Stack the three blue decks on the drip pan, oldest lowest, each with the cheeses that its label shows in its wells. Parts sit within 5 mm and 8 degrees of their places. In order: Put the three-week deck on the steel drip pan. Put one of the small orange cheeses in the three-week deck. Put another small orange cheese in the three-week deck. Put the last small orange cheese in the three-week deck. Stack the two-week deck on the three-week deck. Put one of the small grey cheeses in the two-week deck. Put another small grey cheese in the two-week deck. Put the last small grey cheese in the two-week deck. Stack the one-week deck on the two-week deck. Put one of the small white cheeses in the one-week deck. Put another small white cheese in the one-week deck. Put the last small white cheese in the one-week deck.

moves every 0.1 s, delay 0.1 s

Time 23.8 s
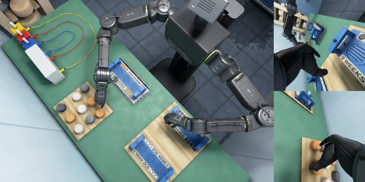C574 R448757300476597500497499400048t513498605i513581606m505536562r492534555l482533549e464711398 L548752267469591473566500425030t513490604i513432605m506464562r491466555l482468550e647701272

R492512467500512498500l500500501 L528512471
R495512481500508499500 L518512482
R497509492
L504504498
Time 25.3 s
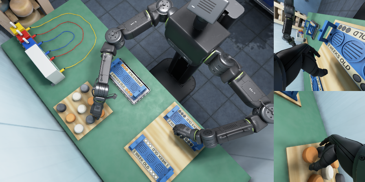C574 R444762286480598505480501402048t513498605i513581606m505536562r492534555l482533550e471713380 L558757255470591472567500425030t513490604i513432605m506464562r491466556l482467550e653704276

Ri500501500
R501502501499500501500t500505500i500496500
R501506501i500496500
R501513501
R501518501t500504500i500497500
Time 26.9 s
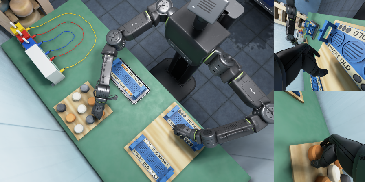C574 R444770286480598504480500402032t513509605i513571606m505536561r492534553l482533549e472717380 L558757255470591472567500425030t513490604i513432605m506464562r491466556l482467550e653704276

Rm500500497r500500498l501500498
R501497501t500507499r500500498
R501492501m500500497r500500498l500500498
R503485503500501500500
R507476508500503500500
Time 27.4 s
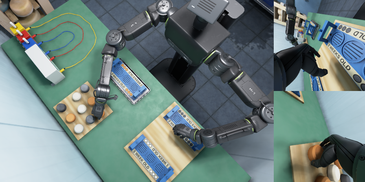C574 R444769286480598504480500402031t513510605i512571606m505537557r492533551l482533546e472717380 L558757255470591472567500425030t513490604i513432605m506464562r491466556l482467550e653704276

R517472516500507500500i501493500m500501498r500501499l500501499
R529472525500512500500e486485522
R539475533500517500500e486486525
R546477538500520500500e488487523
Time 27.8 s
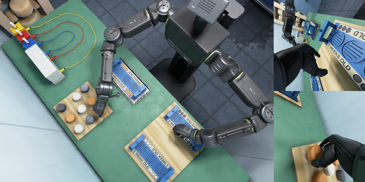C574 R449761289480598505474500404031t513510604i513571606m505537554r492534550l482534545e469714385 L558757255470591472567500425030t513490604i513432605m506464562r491466556l482467550e653704276

R549479540500521500500i500493499r500501499l500500499e491483517
R550479541500522500500e493472512
R551479541500522500500e497460504 Le499499499
R551479542501522499500e502441498
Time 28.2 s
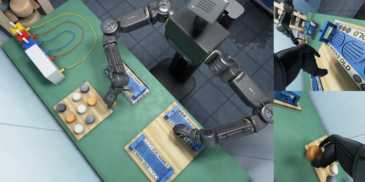C574 R464754301481598509452499412032t513510604i513570605m505538554r492535549l482534544e465708392 L558757255470591472567500425030t513490604i513432605m506464562r491466556l482467550e653704276

R551480542501522499500e511425490
R551482543501523499500e522414484
R548488542501522500500e530419480
R542496539502521500500e534434478
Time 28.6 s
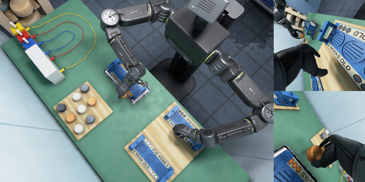C574 R482748314484598512433498426032t513510604i513570605m505538554r492535549l482534544e467686390 L558757255470591472567500425030t513490604i513432605m506464562r491466556l482467550e653704276

R534507533502517500500e533453477
R524519524502512499500e530470475
R515527515501508499500e526482475
R507529508e522491476
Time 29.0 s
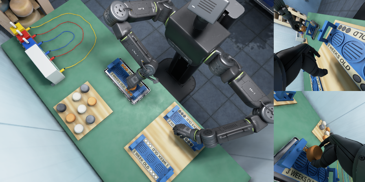C574 R495749325487598516419499441032t513510604i513570605m505538554r492535549l482534544e477668383 L558757255470591472567500425030t513490604i513432605m506464562r491466556l482467550e652704276

R503527504e516498480
R501525503
R500522502
R500519502
